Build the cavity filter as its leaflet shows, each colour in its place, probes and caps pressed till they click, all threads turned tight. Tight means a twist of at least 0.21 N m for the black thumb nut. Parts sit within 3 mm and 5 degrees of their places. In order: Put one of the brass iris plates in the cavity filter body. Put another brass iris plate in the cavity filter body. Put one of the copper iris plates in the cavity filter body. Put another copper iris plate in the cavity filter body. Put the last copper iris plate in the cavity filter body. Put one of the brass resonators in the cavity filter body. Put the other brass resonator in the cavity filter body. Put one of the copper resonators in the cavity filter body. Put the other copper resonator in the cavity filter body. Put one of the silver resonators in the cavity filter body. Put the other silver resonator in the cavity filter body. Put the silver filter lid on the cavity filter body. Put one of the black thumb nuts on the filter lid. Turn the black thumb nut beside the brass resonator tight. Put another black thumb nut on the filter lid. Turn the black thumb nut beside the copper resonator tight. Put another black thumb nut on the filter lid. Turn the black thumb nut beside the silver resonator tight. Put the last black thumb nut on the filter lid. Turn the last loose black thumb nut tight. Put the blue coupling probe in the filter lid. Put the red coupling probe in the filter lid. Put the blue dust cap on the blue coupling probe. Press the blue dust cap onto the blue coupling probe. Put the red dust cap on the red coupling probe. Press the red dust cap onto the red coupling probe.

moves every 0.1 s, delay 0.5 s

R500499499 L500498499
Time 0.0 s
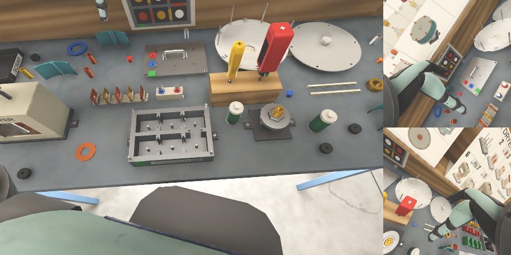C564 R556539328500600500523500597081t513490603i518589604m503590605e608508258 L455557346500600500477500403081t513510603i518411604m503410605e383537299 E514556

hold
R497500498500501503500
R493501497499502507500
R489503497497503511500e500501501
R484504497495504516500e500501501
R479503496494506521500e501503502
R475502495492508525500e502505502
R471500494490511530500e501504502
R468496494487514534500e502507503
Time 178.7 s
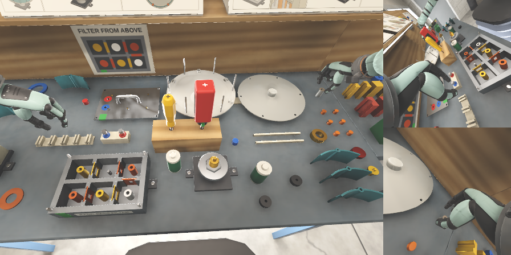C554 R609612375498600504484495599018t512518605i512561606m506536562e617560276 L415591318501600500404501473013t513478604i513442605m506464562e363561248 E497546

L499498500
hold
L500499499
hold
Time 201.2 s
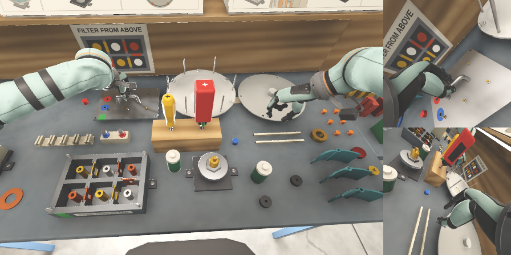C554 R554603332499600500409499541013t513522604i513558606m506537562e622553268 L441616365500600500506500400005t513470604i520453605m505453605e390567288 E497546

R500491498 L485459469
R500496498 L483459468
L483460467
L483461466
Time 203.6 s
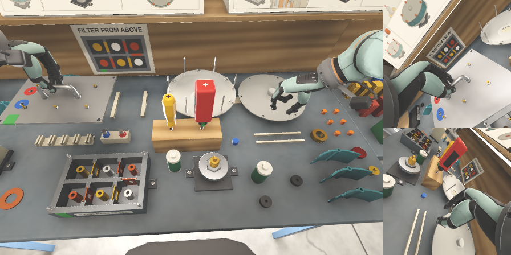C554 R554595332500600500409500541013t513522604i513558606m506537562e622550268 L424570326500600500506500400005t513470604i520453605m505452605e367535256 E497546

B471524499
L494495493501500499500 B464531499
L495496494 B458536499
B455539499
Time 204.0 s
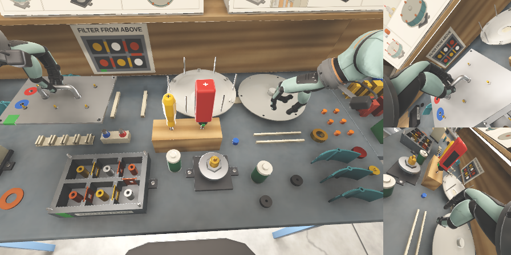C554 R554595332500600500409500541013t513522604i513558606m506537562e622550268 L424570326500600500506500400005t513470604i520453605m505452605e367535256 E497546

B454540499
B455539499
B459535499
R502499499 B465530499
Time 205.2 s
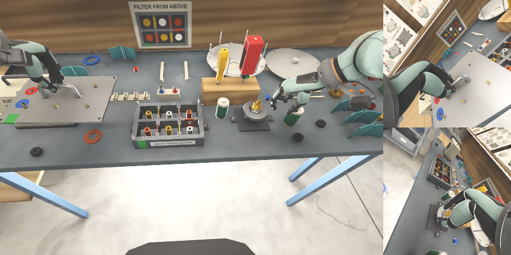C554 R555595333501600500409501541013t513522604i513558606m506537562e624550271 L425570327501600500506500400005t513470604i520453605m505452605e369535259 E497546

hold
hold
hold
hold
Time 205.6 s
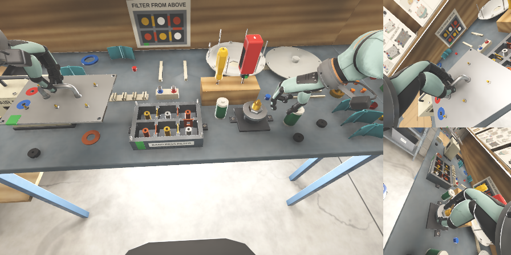C554 R554595332500600499409500541013t513522604i513558606m506537562e621550267 L424570326500600500506500400005t513470604i520453605m505452605e366535255 E497546

L512502501
L524508504
L534514507
L541518509
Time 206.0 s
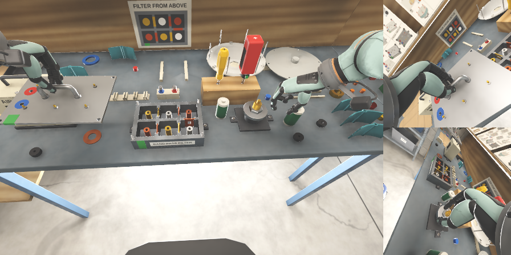C554 R554595332500600500409500541013t513522604i513558606m506537562e622550268 L424570326500600500506500400005t513470604i520453605m505452605e367535256 E497546

L545519510
L546517510
L546516510
L546516510i498511496m499509496
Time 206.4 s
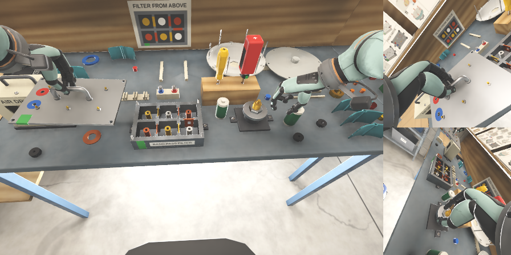C554 R554595332500600500409500541013t513522604i513558606m506537562e622550268 L431573328500600500506500400005t513470604i520453605m505452605e369537262 E497546

L545517510
L543519510
L536522509
L528524507
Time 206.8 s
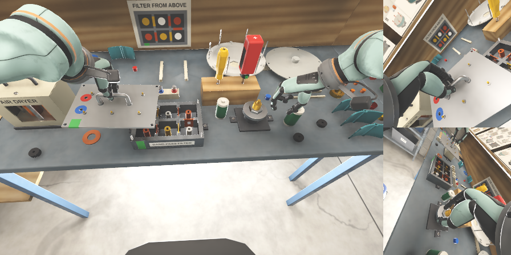C554 R554595332500600500409500541013t513522604i513558606m506537562e622550268 L451583333500600500506500400005t513470604i520453605m505452605e380544280 E497546

L518519504
L508512502
L501505500
L499502498
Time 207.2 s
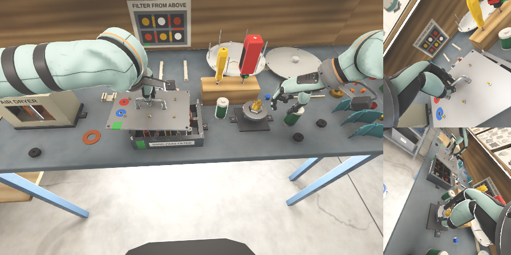C554 R554595332500600500409500541013t513522604i513558606m506537562e622549268 L470592338500600500506500400005t512470604i521454605m504452605e397549295 E497546

L499501499t502489495
Lt502491496i498506498
Lt500506503i500499501m501497503
Lt500503503i500500501m501499503
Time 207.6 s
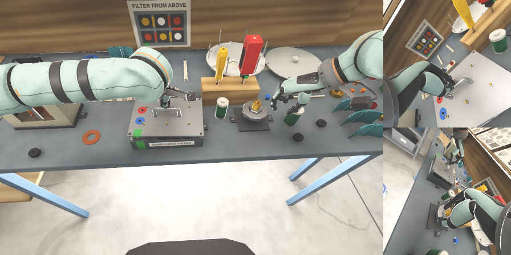C554 R554595332500600500409500541013t513522604i513558606m506537562e622549268 L478600340500600500506500400000t513463602i520458604m504458603e405556299 E497546

Lt500504503m501498503
Lt501495499i499504499m501499501
Lt501492497i499505498m501500500
Lt501491496i498506498m500501500
Lt501491496
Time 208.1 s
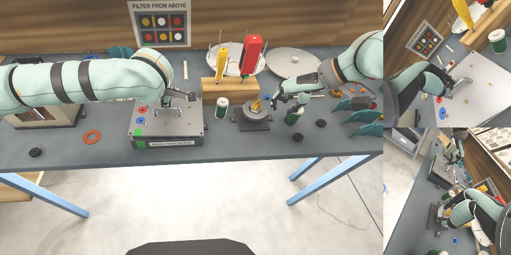C554 R554595332500600500409500541013t513522604i513558606m506537562e622550268 L478600340500600500506500400000t513464603i520457605m504459603e406556299 E497546

Lt500494498i499504499m500500501
L497502499500497500500t500496499i499503499m500499501
L496502499501495501500
L496504499500496501500
L497506499
L498498499500500500500
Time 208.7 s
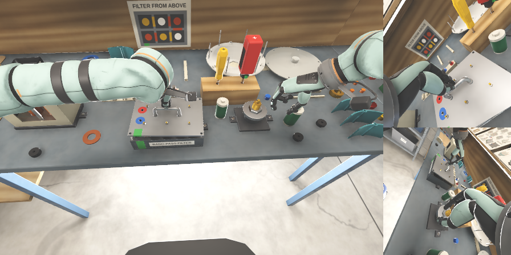C554 R554595332500600500409500541013t513522604i513558606m506537562e622550268 L478600340500600500506500400000t513464603i520458605m505460603e406556299 E497546

hold
Lt500494498i499504498
L498499499
Lt500495498
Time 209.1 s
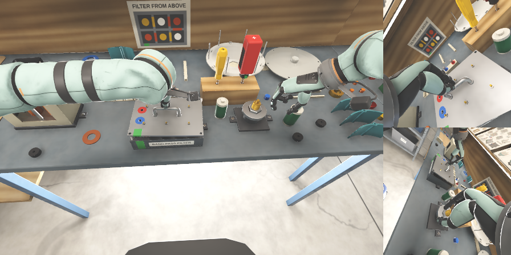C554 R554595332500600500409500541013t513522604i513558606m506537562e621550268 L477600341499600501511501401000t513465604i520458605m505461603e406555300 E497546

Li499503499
L498498499t500494498i499504499
L498496499t501493498m500501500
L498494499t501492497i499505498m500502499
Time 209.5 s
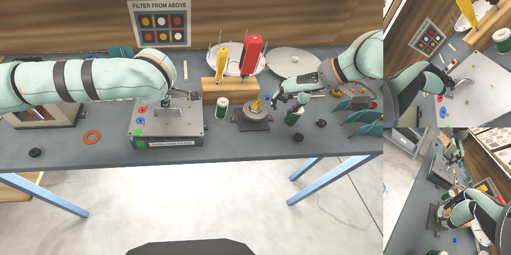C554 R554595332500600500409500541013t513522604i513558606m506537562e622550268 L478600340499600501511501401000t513465604i520458605m505460603e407555300 E497546

L499496499t501491497i498506498m500503499
Lt501490496m500504498
L499499498t501489496i498507497
Lt501488495m499504498
Lt501487495i498508497m499505498
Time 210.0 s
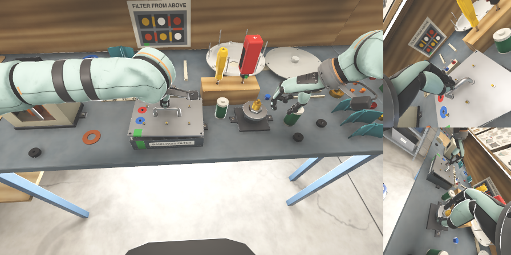C554 R554595332500600500409500541013t513522604i513558606m506537562e622550268 L477599340499600501511501401000t513464604i520458606m505459604e407554299 E497546

Lt501490496i498506497m499504498
Lt500499499i499502499m500499500
Lt499500500m500499501
Li500502500
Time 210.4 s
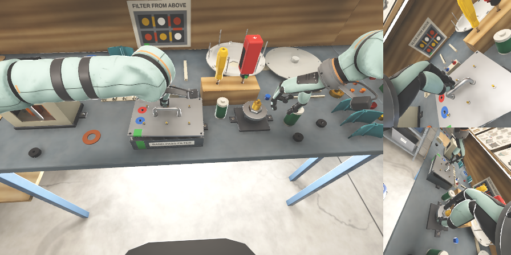C554 R554595332500600500409500541013t513522604i513558606m506537562e622549268 L477599340499600501511501401000t513463604i520458605m505459604e406554299 E497546

hold
Lt500498499
hold
Li499502499
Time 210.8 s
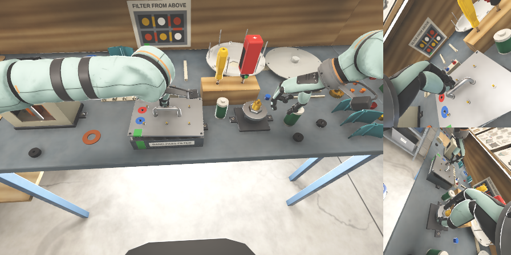C554 R554595332500600500409500541013t513522604i513558606m506537562e622549268 L477599340499600501511501401000t513462603i520458605m505460604e406554299 E497546

L499499499
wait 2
L498498499500499500500
L497499499500497500500
L497500499501495500500
L497501499501496500500
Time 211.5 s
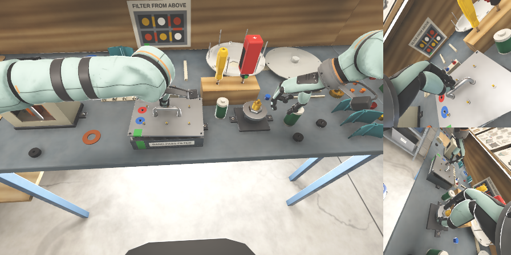C554 R554595332500600500409500541013t513522604i513558606m506537562e622549268 L477599340499600501511501401000t513464604i521458605m505459605e406554299 E497546

L498503499
L499504499
L499498499t500495498i498503499m500501499
Lt501487495i497507497m500505497
Lt502482492i497510496m500508495
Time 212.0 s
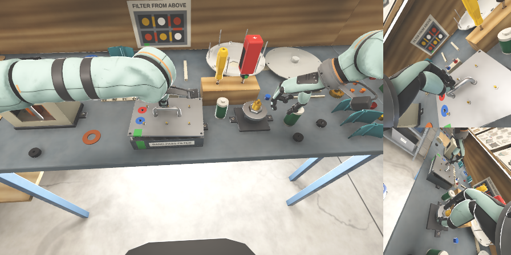C554 R554595332500600500409500541013t513522604i513558606m506537562e622549268 L476599341499600502516502401000t513464604i521458605m505459605e407554300 E497546

Li497510496
hold
Lt501485493m498507496
hold
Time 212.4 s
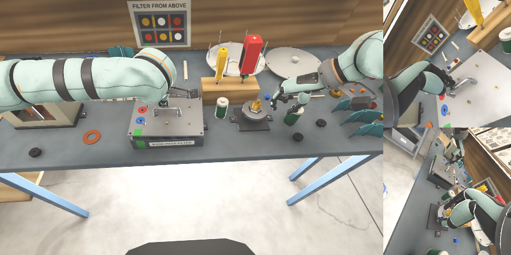C554 R554595332500600500409500541013t513522604i513558606m506537562e622550268 L476599341499600502516502401000t513463603i520458605m505459604e407554300 E497546

L499495499t500492497i498507497m498504498
L499492499t499501500i500502500m498499501
L499493499t498501500
hold
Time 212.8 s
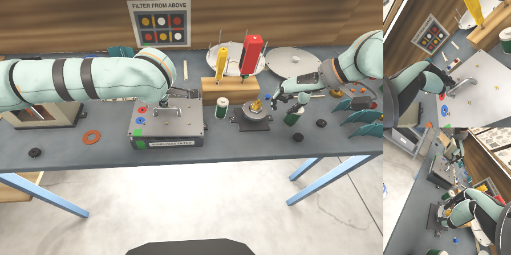C554 R554595332500600500409500541013t513522604i513558606m506537562e622549268 L476599341499600502516502401000t514461603i520458606m507459604e407554300 E497546

Lt499500499
hold
hold
hold
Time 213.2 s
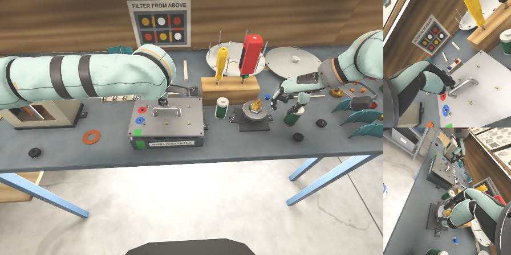C554 R554595332500600500409500541013t513522604i513558606m506537562e622550268 L476598341499600502516502401000t513462603i521458606m505459605e407553300 E497546

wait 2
L502498497499506499500t499501500i499500500m500498500
L504498496498511499500t499508501i501494501m500491501
L503499496499511499500t499515501i501486501m500484501
L502499497499508499500t499516501i501484500m500484501
hold
L500499499500501500500i499494499
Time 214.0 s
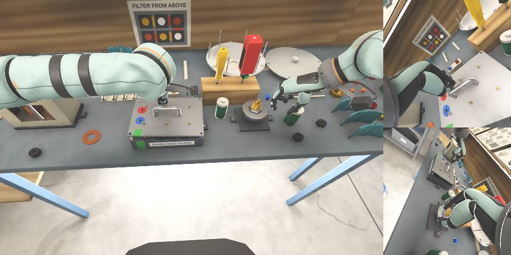C554 R554595332500600500409500541013t513522604i513558606m506537562e622549268 L476597341499600502516502401000t513464603i521458605m505459605e407552300 E497546

hold
Lt501500501
Lm501500499
hold
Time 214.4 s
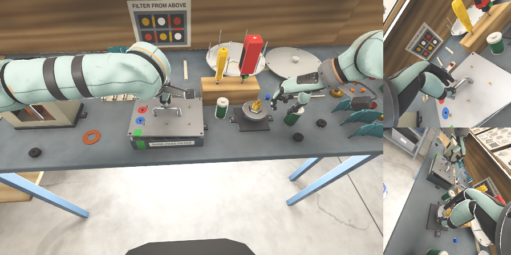C554 R554595332500600500409500541013t513522604i513558606m506537562e622550268 L478597340500600500501500400016t512475604i521447606m505446606e405554299 E497546

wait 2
L499504499
L498510499
L498511498
L499508499
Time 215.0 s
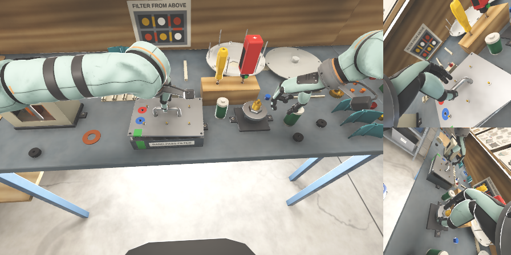C554 R554595332500600500409500541013t513522604i513558606m506537562e622549268 L478597340500600500500500400026t512480605i520441605m505441605e405555299 E497546

hold
L499500499501500500500
Lt500496500i500503500m500502500
Lt500494500i500505500m500505500
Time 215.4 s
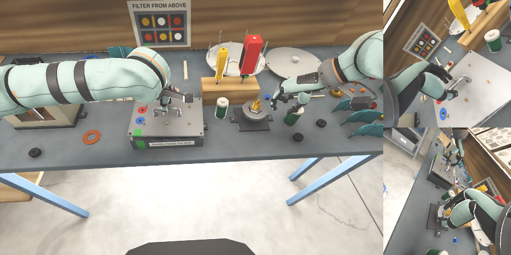C554 R554595332500600500409500541013t513522604i513558606m506537562e622549268 L478601340500600499500499400026t512480605i520441605m506441605e404556298 E497546

Lt500494500
Lt500494500i500505500m500505500
L500498498t500494500i500505500m500505500
Lt500494500i500505500m500505500
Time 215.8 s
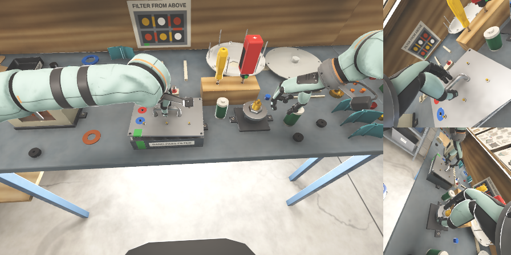C554 R554595332500600500409500541013t513522604i513558606m506537562e622549268 L478603340500600500500500400026t512480605i520441605m506441605e404558298 E497546

Lt500494500i499506500m500505500
Lt500494500i499501500m500505500
Lt501494498i499503499m500502499
Lt501487494i499506497m499505497
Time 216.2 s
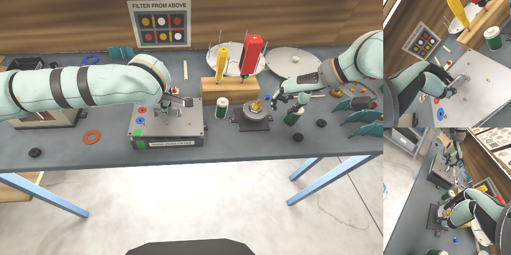C554 R554595332500600500409500541013t513522604i513558606m506537562e622549268 L478603340500600500500500400014t513473605i520447605m506446605e404558298 E497546

L499499499t502481491i498510496m499508495
Lt502480491i498510496m499509495
Li498510496
hold
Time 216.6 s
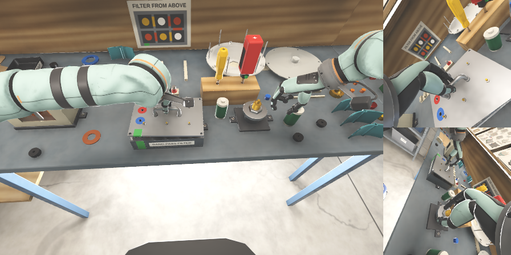C554 R554595332500600500409500541013t513522604i513558606m506537562e622549268 L478602339500600500500500400007t512469606i520450606m506450606e405558298 E497546

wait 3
L499497499
hold
hold
L499495498
L498493498500499499500
L498493499500497499500
L497494499500495500500
